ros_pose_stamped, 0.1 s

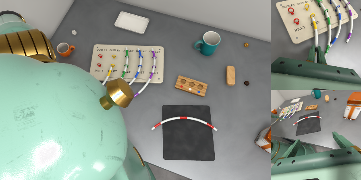R 352 -235 988, 29 78 -55, 91 -41 -9, 110. L 129 379 887, 60 22 -77, 34 -94 -1, 8. Base. Camera 123 -71 1823, 15 36 -92, 88 -47 -4
right_pose: {position: {x: 0.3518, y: -0.2346, z: 0.9884}, orientation: {x: -0.751, y: -0.460, z: -0.373, w: 0.291}}
right_gripper: {position: 0.1100}
left_pose: {position: {x: 0.1294, y: 0.3788, z: 0.8867}, orientation: {x: -0.928, y: -0.160, z: -0.332, w: 0.060}}
left_gripper: {position: 0.0083}
base: {forward: 0.0000, left: 0.0000, turn_left: 0.000}

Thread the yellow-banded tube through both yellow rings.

right_pose: {position: {x: 0.3519, y: -0.2346, z: 0.9884}, orientation: {x: -0.751, y: -0.460, z: -0.373, w: 0.291}}
left_pose: {position: {x: 0.1352, y: 0.3811, z: 0.8864}, orientation: {x: -0.928, y: -0.160, z: -0.332, w: 0.060}}
left_gripper: {position: 0.0003}
